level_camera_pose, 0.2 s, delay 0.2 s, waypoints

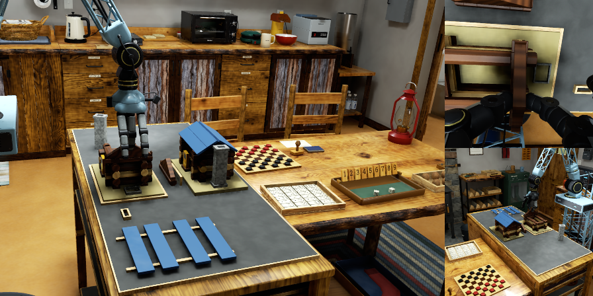R -262 536 1395, 2 100 -5, 37 -6 -93, 9, tips 0 -17 174, 30 94 176, 0 15 177, -30 95 176. Camera 1564, 2 36 93, 100 -7 0
R434634599502600495537494407009t500500500i500500500m500500500r500500500

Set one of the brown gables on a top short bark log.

R434635599502600495538495408000t500499500m500499500
